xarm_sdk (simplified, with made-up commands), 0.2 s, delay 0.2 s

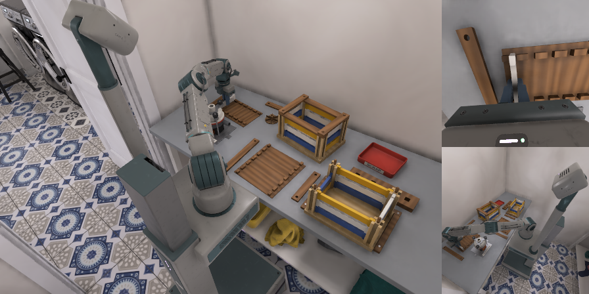R 595 428 26, 0 0 -100, -10 -100 0, 9. Base. Camera -327 -549 975, 47 55 -69, 67 -73 -13
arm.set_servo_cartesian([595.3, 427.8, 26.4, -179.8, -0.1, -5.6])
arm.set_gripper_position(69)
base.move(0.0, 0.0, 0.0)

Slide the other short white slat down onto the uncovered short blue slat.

arm.set_servo_cartesian([591.3, 415.2, 77.9, -179.8, -0.1, -5.6])
arm.set_gripper_position(0)
base.move(-0.2, 0.0, 0.0)
